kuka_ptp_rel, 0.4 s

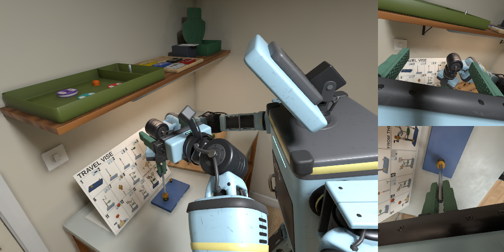R joints 88 17 -63 76 -110 107 131, 545 -104 193, 0 0 -100, -98 -19 0, 9. L joints 95 52 -46 132 56 -53 -133, 450 105 526, 73 -67 -7, -68 -74 1, 110. Torso joints 495. Base. Camera 310 550 782, 14 -87 -48, -99 -15 -4

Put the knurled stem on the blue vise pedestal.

R: PTP_REL {A1 2.21, A2 1.12, A3 -4.08, A4 0.18, A5 3.42, A6 -2.55, A7 20.77}
R: GRIP(0.0)
L: PTP_REL {A1 -0.09, A2 0.00, A3 -0.05, A4 0.02, A5 -0.07, A6 0.03, A7 0.03}
